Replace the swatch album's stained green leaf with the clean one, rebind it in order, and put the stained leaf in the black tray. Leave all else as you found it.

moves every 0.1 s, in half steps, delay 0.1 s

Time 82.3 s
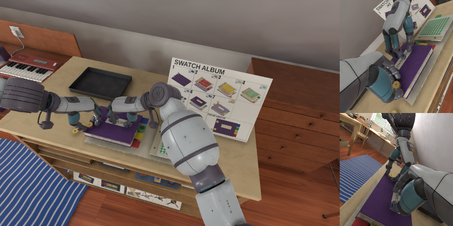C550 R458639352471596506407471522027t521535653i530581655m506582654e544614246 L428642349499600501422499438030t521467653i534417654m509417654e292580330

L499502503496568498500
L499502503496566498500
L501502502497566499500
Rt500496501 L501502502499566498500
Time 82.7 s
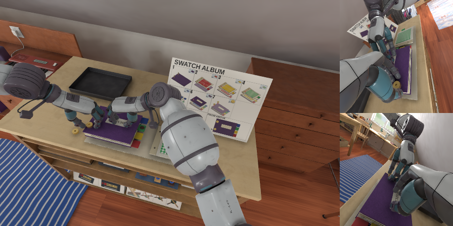C550 R458639352471596506407471522027t521534653i530581655m506582654e544614246 L428642349499600501401499484030t521467654i534417654m509417654e291576330

L501502502497566499500
L501502502498572501500e539538518
L503502501498580501500e557572519
L501502502498586501500
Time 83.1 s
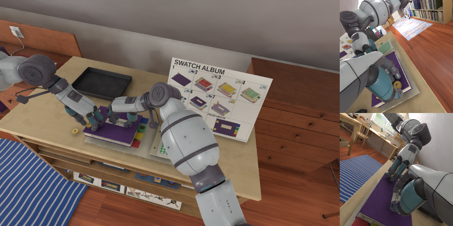C550 R458639352471596506407471522027t521535653i530581655m506582654e544614246 L428642349500600501407500537031t521468654i534417654m509417654e299585333

L501502502497596502500
L503502501498606504500t500497500i500501500m500502500
Rt500496501 L503502501499610503500t500494500i500504500m500505500
L503502501499602503500i500508500m500508500e604494534
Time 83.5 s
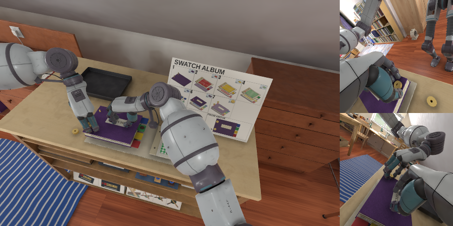C550 R458639352472596506407471522027t521534653i530581655m506582654e544614246 L428642349501600500456500590029t522467654i534418654m509418654e318590340

L503502501500564504500t499494500i500509500m500505500
Rt500496501 Lt498500499i500505500m500505500
L501504502499504503500t498497499i500501500m500501500
Lt499492498i499502499m500502499
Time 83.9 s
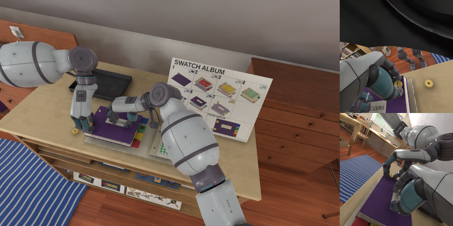C550 R458639352471596506407471522026t521535653i530581655m506582654e544614246 L428642349501600501493499600019t523464654i534424655m509425655e327588342

Lt500486497i499504498m500503498
Rt500497501 Lt500485496i499506498m500504498
L501502502i499507498m500504498
Li499508498m500503499
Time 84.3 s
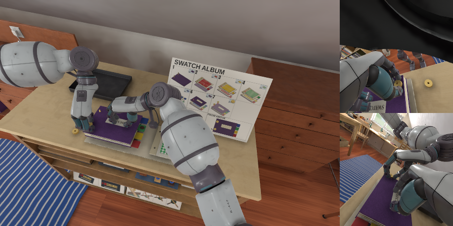C550 R458639352472596506407471522026t521535653i530581655m506582654e544614246 L428642349500600500493500600016t523461653i534423655m509427653e327588342

L502500499
Rt500496501
L501500502
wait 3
Lt500488497
L502502499t500494499i499504499m500501500
L501502497500502500500t500501500i500499500m500499500
hold
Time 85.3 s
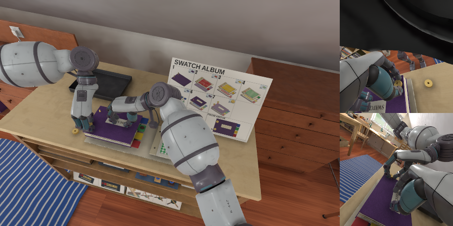C550 R458639352472596506407471522026t521535654i530581655m506582654e544614246 L428642349500600500494500600017t523462654i534423655m509427653e327588342

L500504500i500499500
L498504501t500500499i500499500m500498500
Rt500495500 Lt500501500i500498500m500498500
L498504501t500505500i500493500m500494500
L498506504t499505500i500492500m500493501
Lt499506500i500493500m500494501
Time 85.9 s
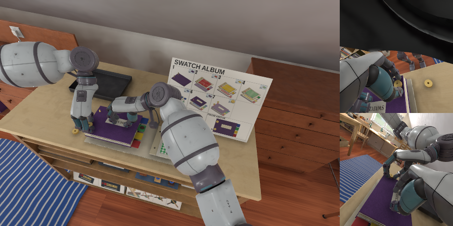C550 R458639352471596506407471522027t521535653i530581655m506582654e544614246 L428642349500600500494500600023t523464653i534420654m509422653e327588342

L497506502t498500500i500500501m500500501
Rt500496501 L497506502500498500500t499495500i500507500m500504500
L498506504t499490500i500511500m500504500
Lt500496500i500506499m500505500
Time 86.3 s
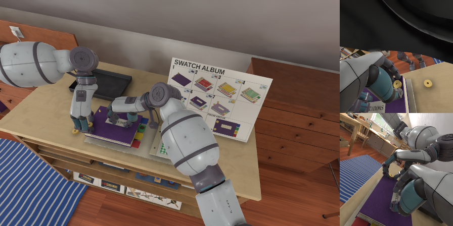C550 R458639352471596506407471522027t521535653i530581655m506582654e544614246 L427642349500600500493500600023t521464653i534419655m509421654e326589342

Lt500502500i500506499m500504500
Lt500499500i499502500m500501500
Lt501494498i499504499m500502498
Lt501488497i499505498m500503498
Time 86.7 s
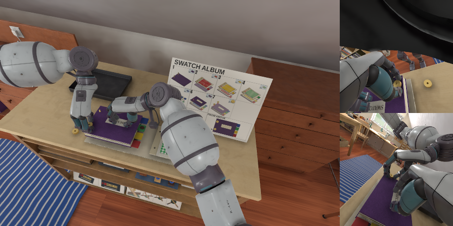C550 R458639352471596506407471522027t521535653i530581655m506582654e544614246 L427642349500600500493500600018t521462653i534425655m509423655e326589342

Lt502487497i499506498m500504498
L499506503500492500500t501488497
L498506501500454500500
Rt500496501 L498506501500414500500m499505498e418504474
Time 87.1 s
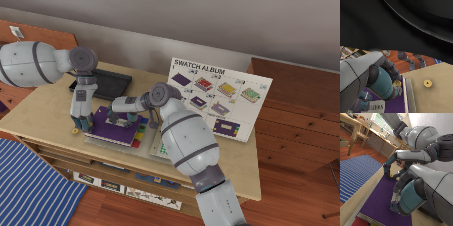C550 R458639352471596506407471522026t521535653i530581655m506582654e544614246 L427642349500600500487500599015t521460653i534425654m509424654e323589341

L500506500501396497500
L500506500501392497500e395496460
Rt500497501 L501506502501398497500
L501506502500408496500
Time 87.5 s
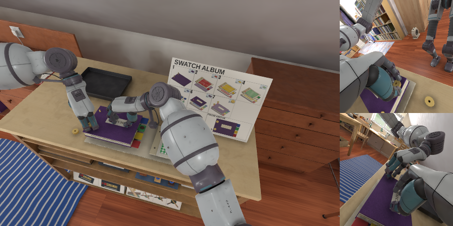C550 R458639352472596506407471522027t521534653i530581655m506582654e544614246 L427642349498600500422498562015t520460652i534426654m508424653e303588334

L501506502501416494500e431486465
L501504502502422496500
Rt501497501 L501504502501428497500t504488497m500503499
L502504503501430497500e471506480
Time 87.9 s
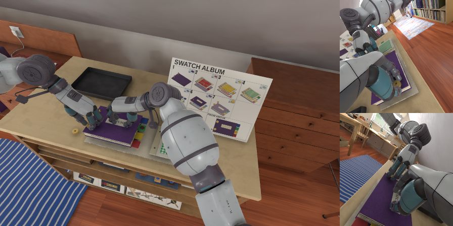C550 R458639352471596506407471522027t521534653i530581655m506582654e544614246 L427642349499600500400499506015t520460653i534426654m508425653e291585328

L502504503502430499500
L501504502502430499500
L503504501503426501500
L504504502503422501500
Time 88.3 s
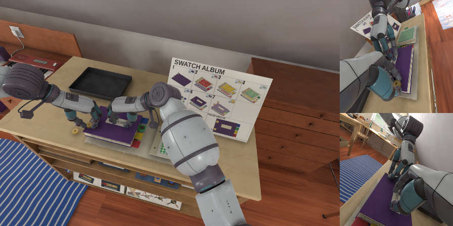C550 R458639352471596506407471522026t521535654i530581655m506582654e544614246 L427642349500600499411499455015t521460653i534425654m508425653e290588327

L502504503503418501500
L502502503503410501500
L502502503503402501500e585538534
L504502502503396501500
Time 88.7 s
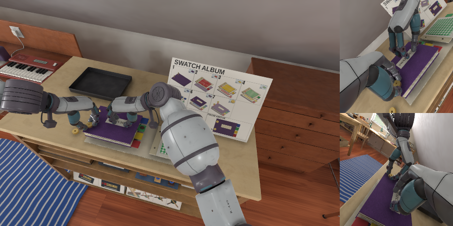C550 R458639352472596506407471522026t521535654i530581655m506582654e544614246 L427642349501600499456499410015t521460653i534425654m508425653e302596331

L504502502502392503500e625546538
Rt501496500 L504500502502410503500e610526533
L503500501501438506500e576472535
L501500502500456504500e553420540
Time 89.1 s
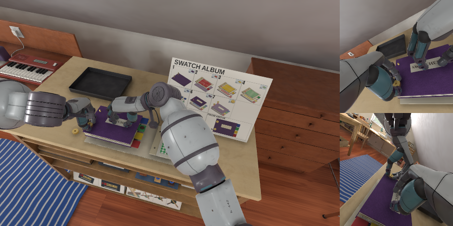C550 R458639352472596506407471522026t522535653i530581655m506582654e544614246 L427642349502600499525499403015t520460653i534425654m508424653e322599338

L501500502500462504500e543400539
L499500503499462503500e545408531
L499500503499462503500t502491498e541420524
Rt500496501 L499500503499476503500t501496499i499502499m500501499e528442515
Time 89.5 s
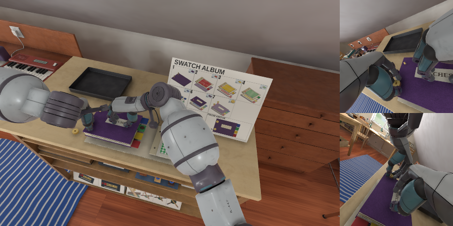C550 R458639352471596506407471522026t522535653i530581655m506582654e544614246 L428642349501600500552499415015t521460653i534425654m508424654e331580345

L499500503499494503500t500501500i499500500m500499500e510460508
L499500503498536501500i500499500e473464498
L499500503498580501500i500499500m500499500
L497502502500602500500t500501500i501499500m500499500e397462475
